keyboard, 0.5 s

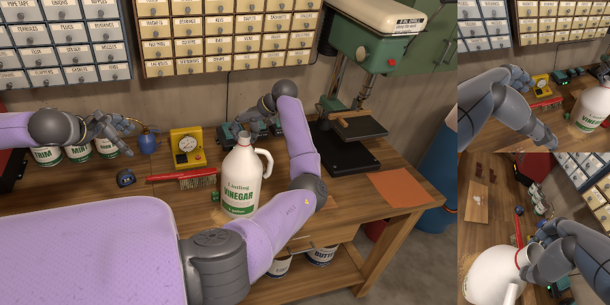R 73 585 771, 1 100 -1, -90 1 43, 33, tips 17 17 105, 26 66 106, 7 66 106. L -235 477 603, 61 78 17, 26 0 -96, 83, tips 17 11 104, 26 -92 107, 7 -92 107. Camera 918, 2 64 76, 100 -4 0

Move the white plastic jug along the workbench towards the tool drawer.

R> a14 r18 s54 x16 thumb 0 4 -1 index 0 -4 -1 middle 0 -4 0 L> d45 f78 w18 i5 l20
